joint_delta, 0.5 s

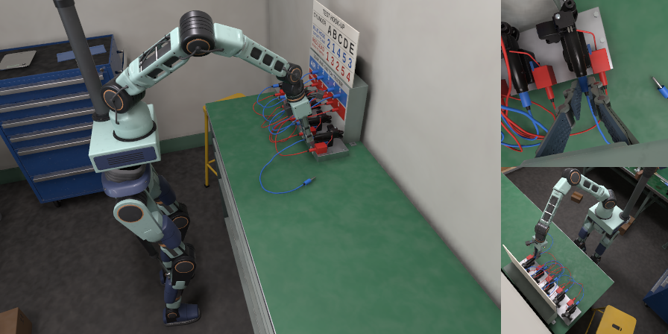R joints 35 51 40 92 -47 37 25, 646 -81 948, 28 0 -96, -1 -100 0, 13. Torso joints 428. Base. Camera 202 -1167 1772, 15 75 -64, 97 -24 -6

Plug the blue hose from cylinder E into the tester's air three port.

R502497499507499496501515 B500500500
